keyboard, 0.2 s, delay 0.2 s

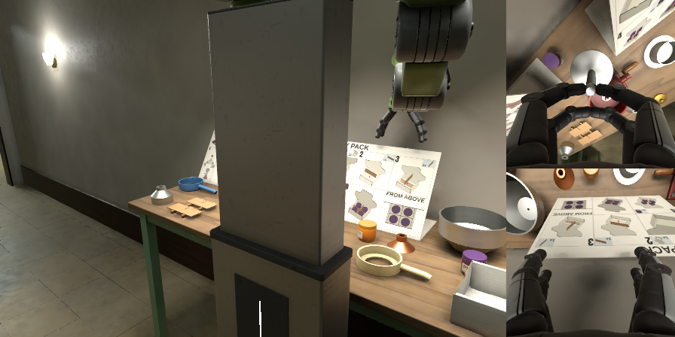R 507 255 1252, 0 100 0, -76 0 65, 126, tips 18 -74 147, 18 74 147, -18 74 147, -18 -74 147. L 143 310 1425, 0 100 1, 14 1 -99, 10, tips 18 13 131, 18 -13 131, -18 -6 129, -18 6 129. Base. Camera 1344, -1 27 96, 100 3 0

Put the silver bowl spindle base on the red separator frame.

L> a32 f5 s22 e1 x10
